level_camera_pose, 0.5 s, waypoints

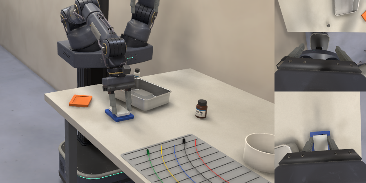R -28 571 1292, 16 95 -27, -86 0 -51, 49. L 48 285 1760, 0 100 0, -87 0 -49, 110. Camera 604, 2 36 93, 100 -5 0
R493643573516595473414500449049 L512571690500600500413500451110

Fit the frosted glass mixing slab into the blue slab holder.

R493644573515595473414499449066
